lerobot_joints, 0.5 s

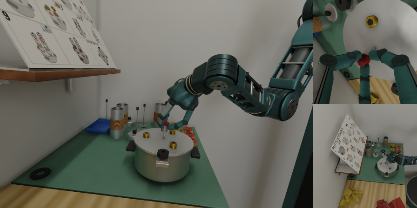R joints -28 23 93 -67 -99 -98, 550 68 164, 37 -29 -88, -27 88 -40, 17, tips 0 -15 152, 14 8 153, -16 9 152. Torso joints 726. Base. Camera 576 568 341, 2 -97 -22, -100 -4 7
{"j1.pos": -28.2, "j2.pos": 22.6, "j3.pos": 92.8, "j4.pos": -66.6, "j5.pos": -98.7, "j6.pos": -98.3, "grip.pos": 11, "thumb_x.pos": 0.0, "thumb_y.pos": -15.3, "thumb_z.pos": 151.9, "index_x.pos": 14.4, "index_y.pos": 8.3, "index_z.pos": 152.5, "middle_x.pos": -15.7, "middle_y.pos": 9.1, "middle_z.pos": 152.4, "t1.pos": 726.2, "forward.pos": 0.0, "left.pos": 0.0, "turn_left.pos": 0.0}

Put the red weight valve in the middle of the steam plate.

{"j1.pos": -28.2, "j2.pos": 21.7, "j3.pos": 90.8, "j4.pos": -66.1, "j5.pos": -97.6, "j6.pos": -95.6, "grip.pos": 1, "thumb_x.pos": 0.0, "thumb_y.pos": -11.1, "thumb_z.pos": 149.9, "index_x.pos": 10.0, "index_y.pos": 4.1, "index_z.pos": 150.2, "middle_x.pos": -10.5, "middle_y.pos": 2.9, "middle_z.pos": 149.2, "t1.pos": 726.2, "forward.pos": 0.0, "left.pos": 0.0, "turn_left.pos": 0.0}
